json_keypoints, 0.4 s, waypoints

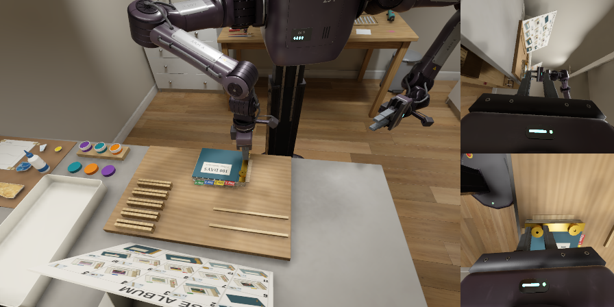R 365 -238 72, 0 0 -100, 99 -14 0, 24. L 336 196 132, 48 -88 0, 0 0 100, 24. Base. Camera 908 -265 663, -68 -3 -73, 4 100 -8
{"right": {"points": [365.3, -238.2, 192.2, 343.6, -235.1, 72.2, 387.0, -241.2, 72.2]}, "left": {"points": [278.3, 300.8, 132.0, 336.4, 195.8, 154.2, 336.4, 195.8, 109.9]}, "base": [0.0, 0.0, 0.000]}

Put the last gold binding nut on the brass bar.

{"right": {"points": [365.0, -237.5, 185.6, 355.0, -236.1, 65.6, 374.8, -238.9, 65.6]}, "left": {"points": [278.2, 300.8, 131.9, 336.3, 195.8, 154.3, 336.3, 195.8, 110.0]}, "base": [0.0, 0.1, 0.000]}
